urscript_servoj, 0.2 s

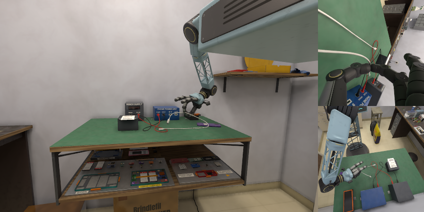R joints 3 82 -38 73 -101 -100 7, 733 -99 917, -11 83 -55, -24 51 83, 0, tips 0 -13 158, 30 98 174, 0 6 162, -30 98 174. Torso joints 696. Camera -81 423 1076, 92 -38 -12, -38 -92 1
servoj([0.0511, 1.4233, -0.6683, 1.2797, -1.7684, -1.7389, 0.1169])
rq_move(255)
set_thumb([0.000, -0.013, 0.158])
set_index([0.030, 0.098, 0.174])
set_middle([0.000, 0.006, 0.162])
set_ring([-0.030, 0.098, 0.174])
set_torso([0.696])

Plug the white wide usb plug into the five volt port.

servoj([0.0703, 1.4416, -0.6665, 1.2940, -1.7639, -1.7294, 0.0883])
set_thumb([0.000, -0.010, 0.156])
set_index([0.030, 0.102, 0.172])
set_middle([0.000, -0.001, 0.158])
set_ring([-0.030, 0.102, 0.173])
